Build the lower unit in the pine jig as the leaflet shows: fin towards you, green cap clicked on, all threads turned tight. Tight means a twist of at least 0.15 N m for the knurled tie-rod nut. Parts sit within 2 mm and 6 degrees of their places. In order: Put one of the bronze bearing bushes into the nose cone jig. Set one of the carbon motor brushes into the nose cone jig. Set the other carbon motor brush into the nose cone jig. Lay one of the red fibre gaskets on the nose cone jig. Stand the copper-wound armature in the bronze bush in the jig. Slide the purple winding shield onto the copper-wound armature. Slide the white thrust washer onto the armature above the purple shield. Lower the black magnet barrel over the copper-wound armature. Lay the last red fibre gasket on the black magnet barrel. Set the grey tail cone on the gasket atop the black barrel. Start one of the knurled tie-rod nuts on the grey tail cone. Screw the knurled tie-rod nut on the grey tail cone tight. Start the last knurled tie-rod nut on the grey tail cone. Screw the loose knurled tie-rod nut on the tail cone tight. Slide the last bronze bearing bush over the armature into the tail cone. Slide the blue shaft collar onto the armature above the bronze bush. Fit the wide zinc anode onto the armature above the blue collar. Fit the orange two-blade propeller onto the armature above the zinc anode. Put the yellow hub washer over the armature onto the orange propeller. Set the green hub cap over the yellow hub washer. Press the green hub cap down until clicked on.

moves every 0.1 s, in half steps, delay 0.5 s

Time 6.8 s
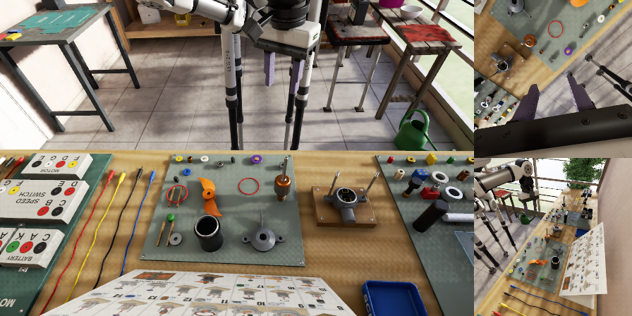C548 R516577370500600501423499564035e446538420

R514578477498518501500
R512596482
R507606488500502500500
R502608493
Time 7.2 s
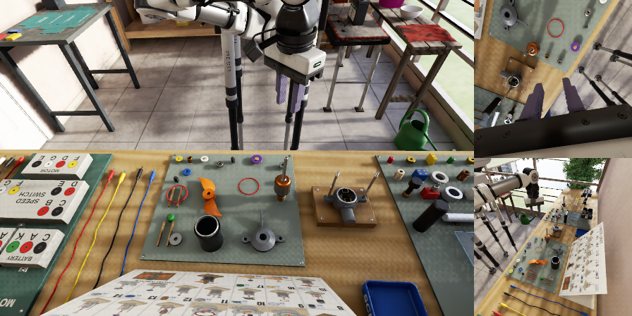C548 R519586365500600500445500583033e447542415

R501604498
R502584499
R500560500
R498530501
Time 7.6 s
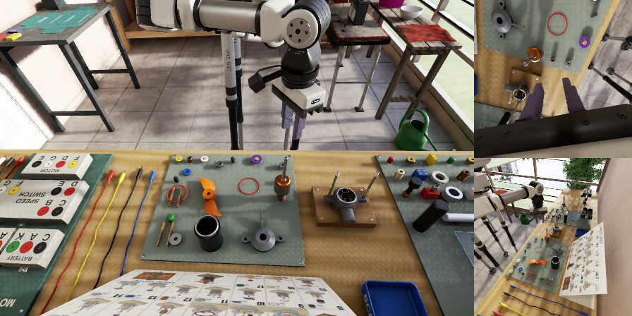C548 R522604360500600500455500589033e447549410

hold
R500500500
hold
hold
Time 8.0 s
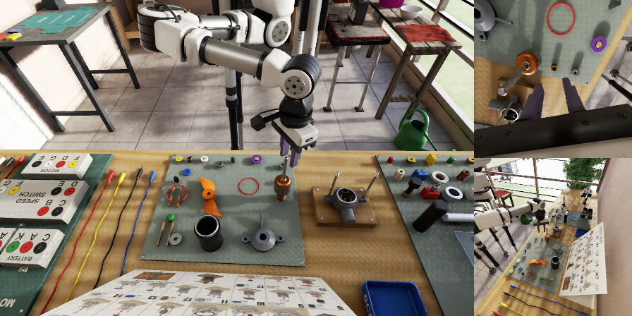C548 R522624360500600500455499589033e446558407

hold
R499520502
R499544502
R499562502
R499566502
R499552502
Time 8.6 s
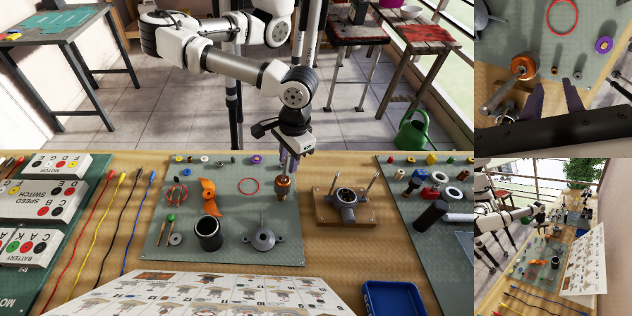C548 R522627360500600500455500589033e446558407

R500532500
R500514500
R500504500
hold
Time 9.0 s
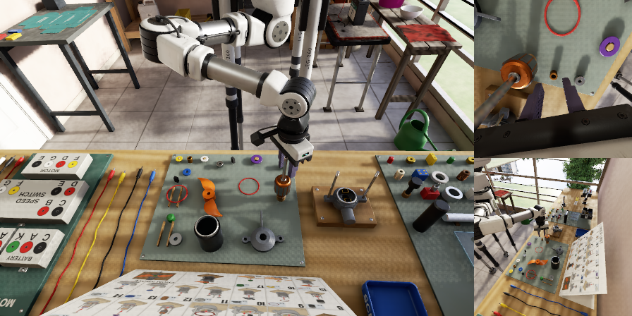C548 R522637360500600500455500589033e446564406

R500500500500500500479
hold
hold
hold
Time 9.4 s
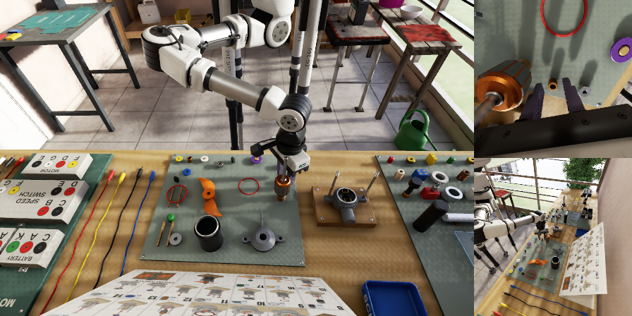C548 R522643361500600500455500589033e446566405

hold
hold
R500500500500500500495
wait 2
R500476500
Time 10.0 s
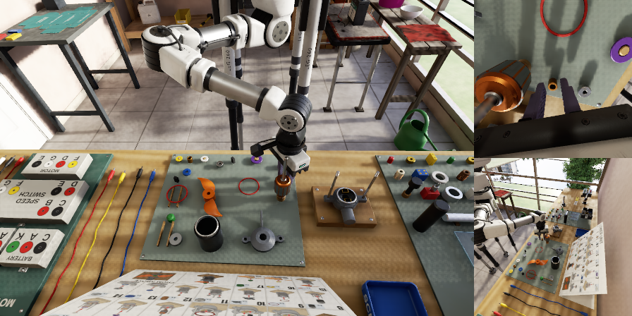C548 R522643361500600500455500589015e446566405

R502446499
R505418496
R510402493
R519402488500504500500
R529416484500512500500
R529438484500524500500
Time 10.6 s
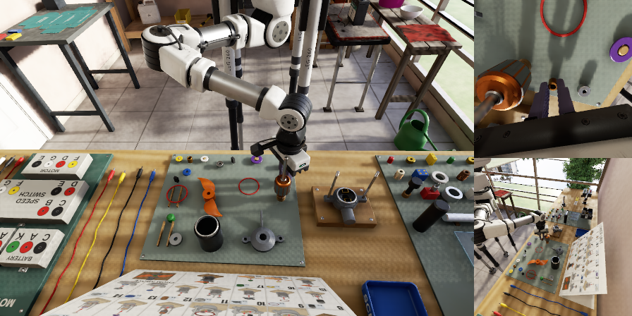C548 R522640361500600500455500589015e446563406

R525456485500532500500
R525464485499536498500
R529466484499538498500
R530468481500538500500e529486477
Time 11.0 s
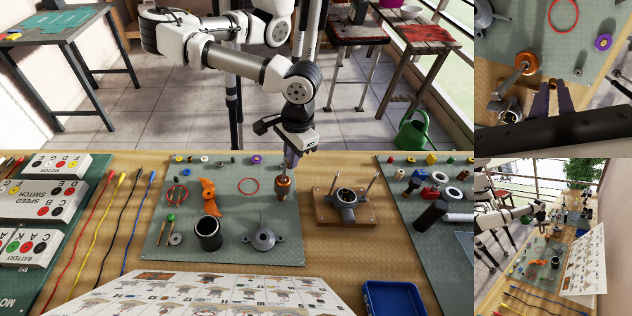C548 R525620359500600500457500590015e449553405

R532470480500538500500e527504471
R533472478500538500500e529504471
R535474477500538500500e534490474
R537476477500538500500
